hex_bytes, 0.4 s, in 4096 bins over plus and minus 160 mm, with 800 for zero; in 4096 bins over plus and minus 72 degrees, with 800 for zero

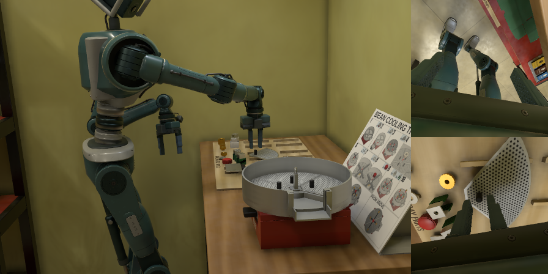R 177 486 1794, 0 100 -1, 98 0 18, 25. L -169 512 1854, 7 97 -23, 67 -22 -71, 110. Base. Camera 549, -1 24 97, 100 5 0

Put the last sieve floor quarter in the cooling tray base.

8027F891B800800800C5B800800800800800800000800800800
